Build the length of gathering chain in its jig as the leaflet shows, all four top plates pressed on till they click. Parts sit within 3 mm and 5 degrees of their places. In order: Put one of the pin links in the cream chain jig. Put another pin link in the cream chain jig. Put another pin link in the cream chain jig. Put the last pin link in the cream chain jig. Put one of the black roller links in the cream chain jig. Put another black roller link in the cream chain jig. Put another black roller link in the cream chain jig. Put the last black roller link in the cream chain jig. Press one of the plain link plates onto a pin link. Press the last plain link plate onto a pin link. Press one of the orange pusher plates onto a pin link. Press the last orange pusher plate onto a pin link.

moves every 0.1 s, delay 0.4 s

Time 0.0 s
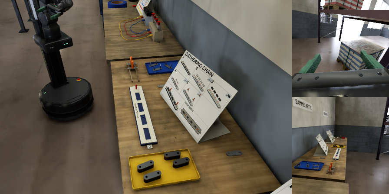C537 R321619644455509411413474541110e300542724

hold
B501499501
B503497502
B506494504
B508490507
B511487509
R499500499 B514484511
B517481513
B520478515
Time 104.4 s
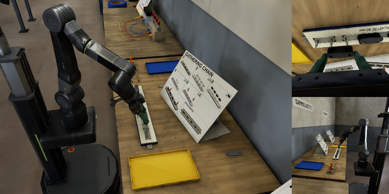C537 R501677444548588508483500599073e409574483

hold
R500500500
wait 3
R500503500
R500508500499500499500
R500509500
R499507501
R499507500
R500509500
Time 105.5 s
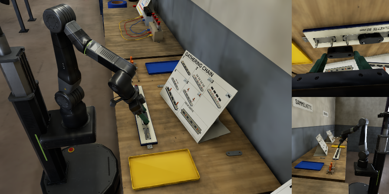C537 R501678444548588508483500599073e410574483

R500511501
R499512501
R499511500
R499510500
hold
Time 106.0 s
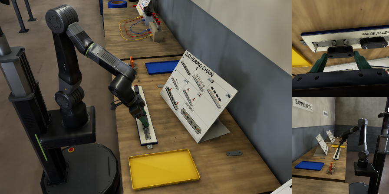C537 R501684444548587507483501599073e414574482

hold
R500499501
hold
R500500500500500500514
R499499500500500500512
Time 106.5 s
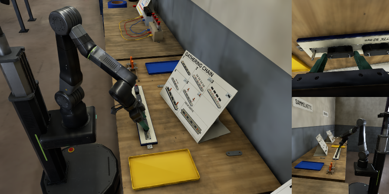C537 R501688444548587507483501599073e416575480

hold
hold
hold
R500500501
hold
hold
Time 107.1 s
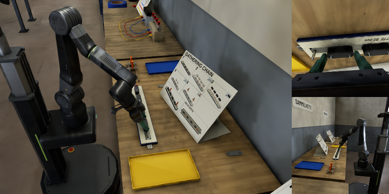C537 R501688444548587507483501599085e416575480

hold
R499492500
R500483501
R501472504
R502466510500500500460
R507465523501500500460
R511470537501500501460
R514479546500501501500
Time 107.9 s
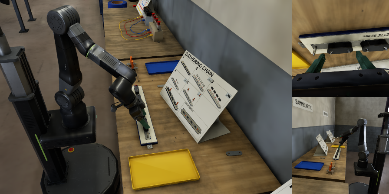C537 R502682444548587507483501599085e412574482

R516487550500501500460
R516493551500501500478
R516496551
R516498551
R516499551501501500500
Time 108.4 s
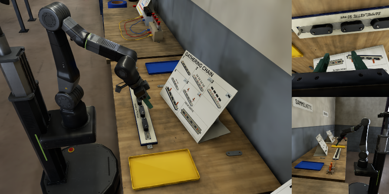C537 R508668464547588507485501599045e403573488

R516501551
R516503551
R516505551500501500500
R516506551
R516508551501501500500
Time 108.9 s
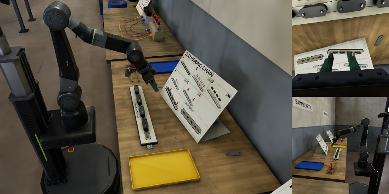C537 R517667492547588506487501599038e407573491

R515510549
R515515548
R514521545501500500500
R510527534500501501500
R507529523
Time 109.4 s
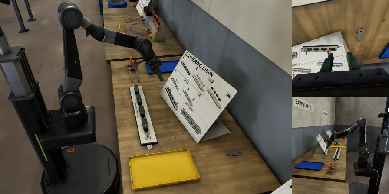C537 R526670521546588504489501599038e419576499

R503525511
R500517503
R499508500
hold
hold
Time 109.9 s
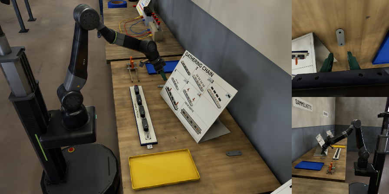C537 R531684538546589504490501599038e432581510

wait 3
R499499498
hold
R499499498
hold
hold
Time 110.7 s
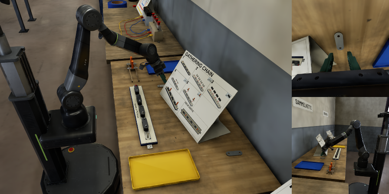C537 R531687538546589504489501599038e433581511

R498506500501499500500
R497512501
R497516500500499499500
R497517500500498499500
R498515500
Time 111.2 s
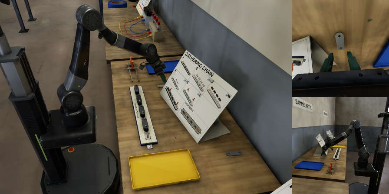C537 R531688537546589505489500599038e433582511

R499512500
R499506500
R499501499
R500501499500500500462
hold
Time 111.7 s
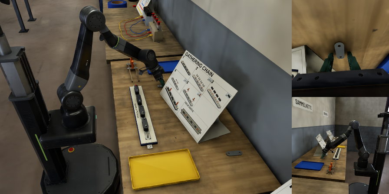C537 R530696538546589506487500599038e437584513

hold
hold
hold
hold
hold
hold
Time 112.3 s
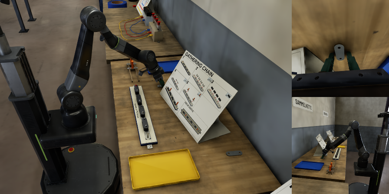C537 R530696538546589506487500599023e437584513

R500493499
R499484498500501500500
R494476494500505500500
R489473489500509500500
R484477483500514500500
R480484479500518500500
R478489478500519500500
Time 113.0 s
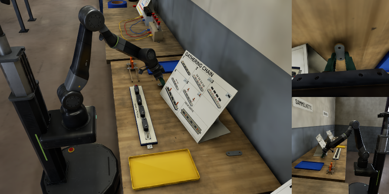C537 R529691537546589505490500600023e433582511

R478491478500519500500
R478492478500519500500
R478492477500519500500
R479493477500519500500
R480493477500518500500
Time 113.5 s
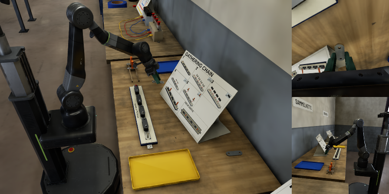C537 R519682526545589490522500597023e422577505

R481494476500518500500
R482494476500519500500
R483495475500519500500
R484495475499519501500
R485495474499519501500
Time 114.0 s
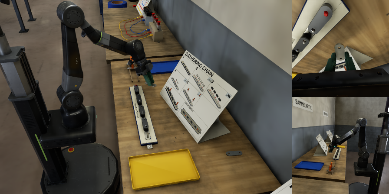C537 R507678513539589475555499583023e414575500

R487496473500519500500
R489497472500519500500
R491498471500519500500
R493499471500519500500
R494500471500518500500
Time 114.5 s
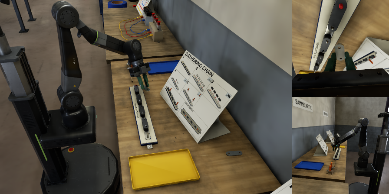C537 R499676499527589463581499558023e410574497

R494503474499517500500
R494506477499515500500
R496510485500509500500
R498511492500505500500
R499507497
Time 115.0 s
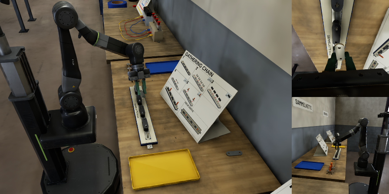C537 R495676483513589456596499526023e412574495

hold
hold
hold
hold
hold
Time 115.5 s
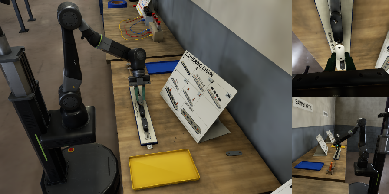C537 R494680479508589455599500517023e416575496

R500500501
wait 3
R499504500500499501500
R499509500
R499508500
R499505500
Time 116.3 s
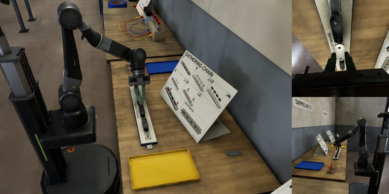C537 R494680479508589455599500517023e416575496

R499504500
R500504500
R500505500
R499505500
R499506500
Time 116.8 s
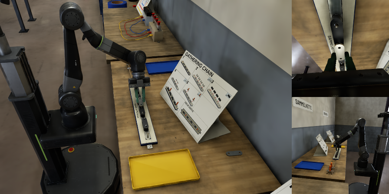C537 R494684479508589455598501517023e418575496

R499506500
R500506500
hold
hold
R499501499
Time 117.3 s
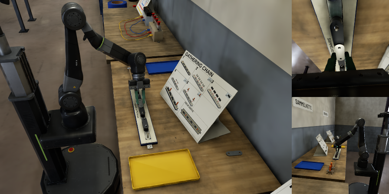C537 R494686479508589454598500518023e420576497

R499496499
hold
hold
R500498500
hold
hold
